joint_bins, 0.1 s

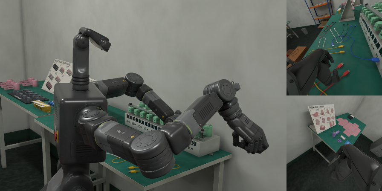R joints 107 76 -80 105 -108 92 -100, 471 -433 323, 15 26 -96, 65 -76 -10, 14, tips 17 27 106, 17 67 108, 6 44 75, -10 40 66, -22 39 60. L joints 94 30 -118 93 -94 105 30, 439 280 62, 26 30 -92, 76 -65 0, 13, tips 17 -27 107, 17 -67 108, 6 -43 74, -10 -40 66, -21 -39 59. Torso joints 293. Base. Camera -175 -1370 776, 29 92 -25, 95 -30 1

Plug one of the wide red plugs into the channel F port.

128 128 128 128 128 128 128 37 128 128 128 128 128 128 128 128 128 128 128 128 128 128 128 124 128 130 118 134 128 136 35 128 128 128 128 128 128 128 128 128 128 128 128 128 128 128 128 128 128 128
